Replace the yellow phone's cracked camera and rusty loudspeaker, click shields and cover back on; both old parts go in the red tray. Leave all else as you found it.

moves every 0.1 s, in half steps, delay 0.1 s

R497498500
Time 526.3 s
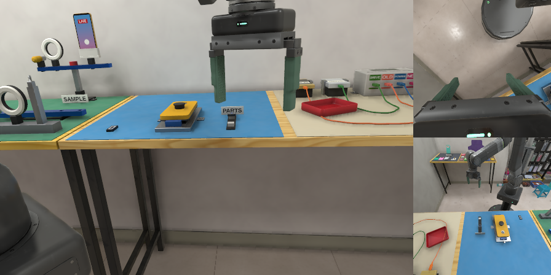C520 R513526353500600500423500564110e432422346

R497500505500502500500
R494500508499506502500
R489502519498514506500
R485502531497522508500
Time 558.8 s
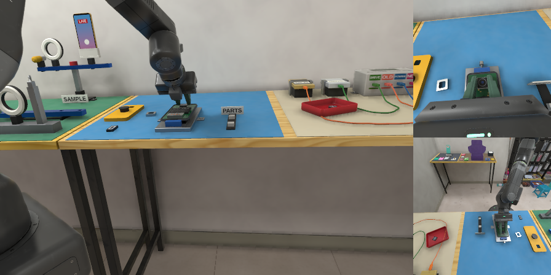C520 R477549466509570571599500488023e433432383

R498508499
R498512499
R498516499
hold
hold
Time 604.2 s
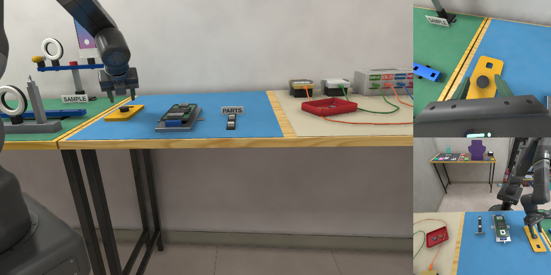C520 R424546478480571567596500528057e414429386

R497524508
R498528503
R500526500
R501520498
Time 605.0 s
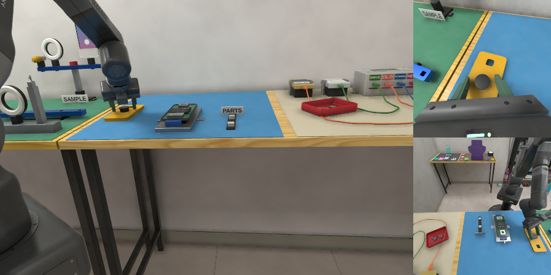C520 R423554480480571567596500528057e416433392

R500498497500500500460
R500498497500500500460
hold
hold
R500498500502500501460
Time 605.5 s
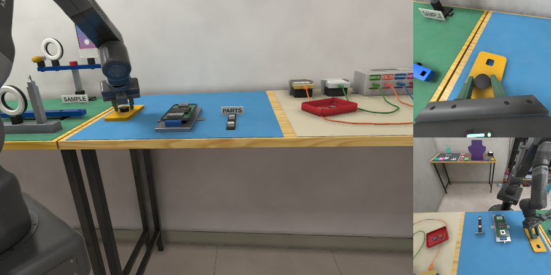C520 R423554480480571567596500528040e416433392

hold
hold
hold
hold
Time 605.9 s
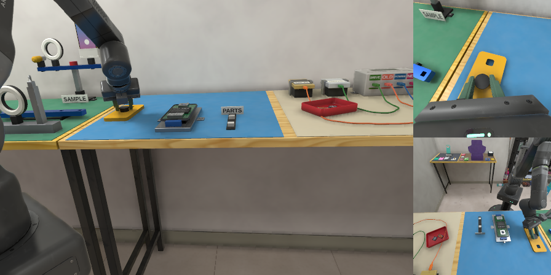C520 R423554480480571568596501528033e416433392

hold
R500486497
R502470497
R509448491
R522434484
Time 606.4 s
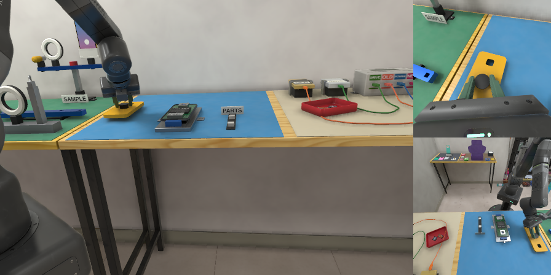C520 R424551480480571568596501528033e415432390

R549442469
R576462456
R589482448
R590496447
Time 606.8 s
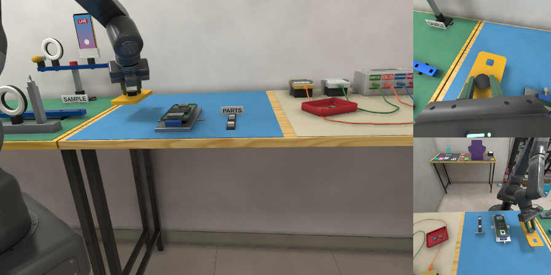C520 R434539474480571568596501528033e417427380

R590500447
R590500447
R588500445
R587500447
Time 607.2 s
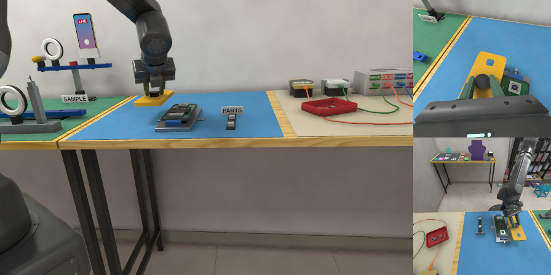C520 R454539462479570568596501528033e426427375

R581504452498500499500
R566510459
R540516475
R514520491
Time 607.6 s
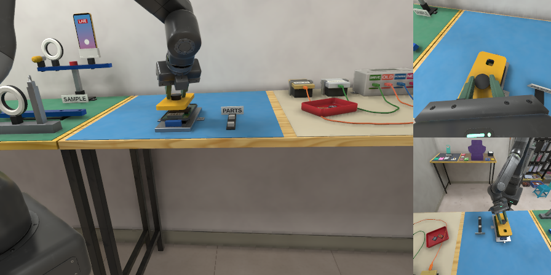C520 R473541451480571567596501528033e435428373

R501514498
hold
hold
R497506498
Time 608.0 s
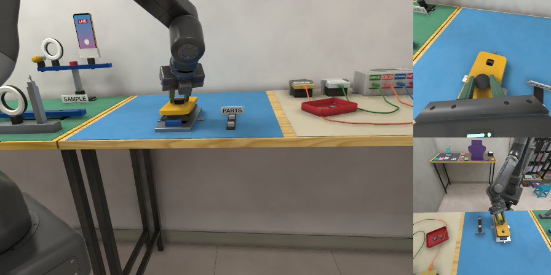C520 R474543451480571567596500528033e437430374

R498514499
R498516499
R498514499
R498516499
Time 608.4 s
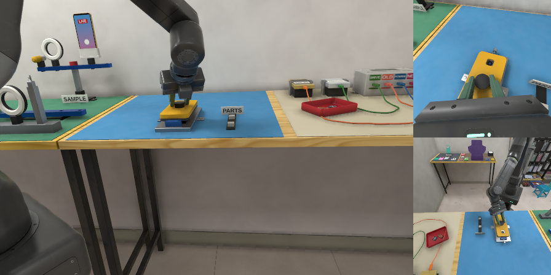C520 R474546451480571567596500528033e438431375

R498520499
R498528499
R498534499
R498536499
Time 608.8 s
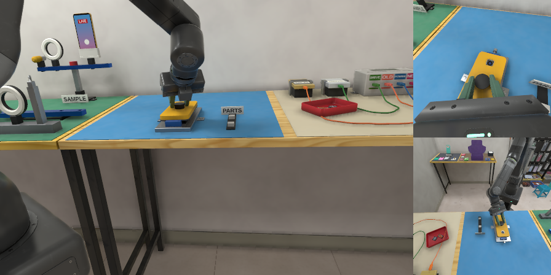C520 R474547451480570569596500528033e440431376

hold
hold
R498528499496500499505
R498520499496500499510
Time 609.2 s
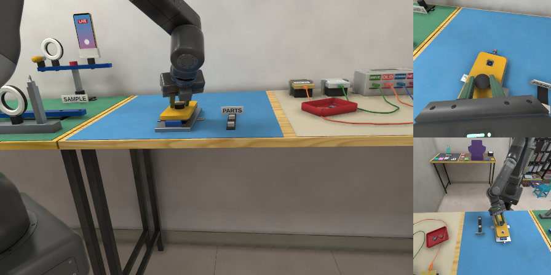C520 R474547451479569569596500528033e440432376

R498512499497500500500
R498506499498500499515
R500504497
R498498499
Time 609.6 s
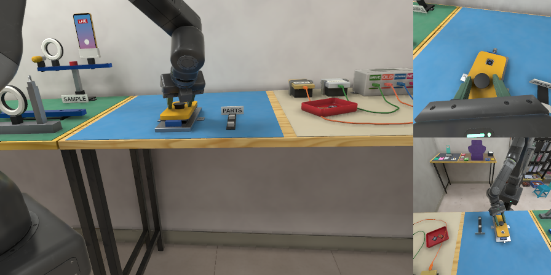C520 R474547451480569569596500528048e440432376

R497490500
R497478498
R496460492500500500500
R497446483502500501517
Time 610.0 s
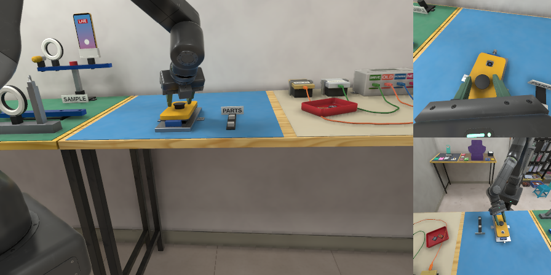C520 R474544450480570569596500528048e439431375

R494442461
R492446440503500500528
R489454436504500501500
R492464445503500502508
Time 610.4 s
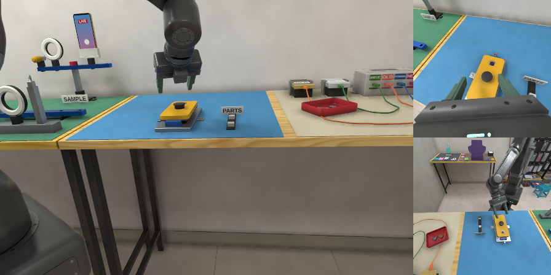C520 R473532441480568570596500528076e431425365

R494474464
R495486477
R497494490
R500498497
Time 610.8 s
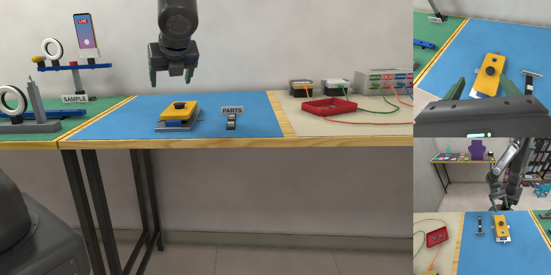C520 R472527433479567571596500528080e426422357

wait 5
R497500500
hold
hold
hold
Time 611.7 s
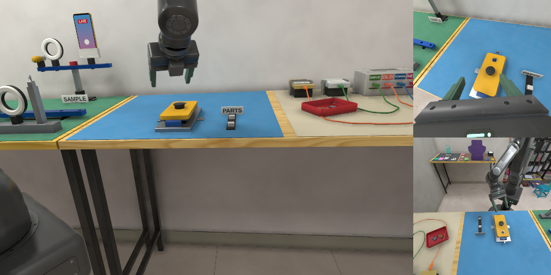C520 R472527434479567571596501528080e426422357

hold
hold
hold
hold
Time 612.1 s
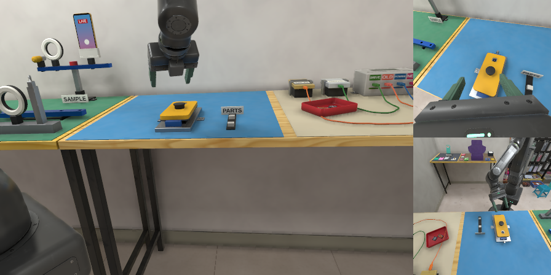C520 R472527434479567571596501528080e426422357

hold
hold
hold
hold
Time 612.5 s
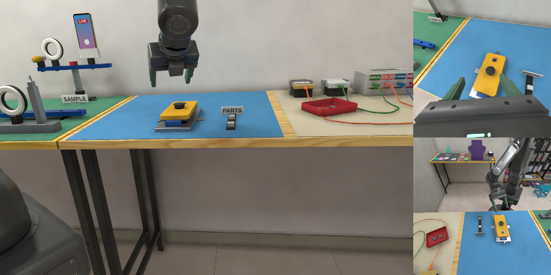C520 R472527434479567571596501528080e426422357

done
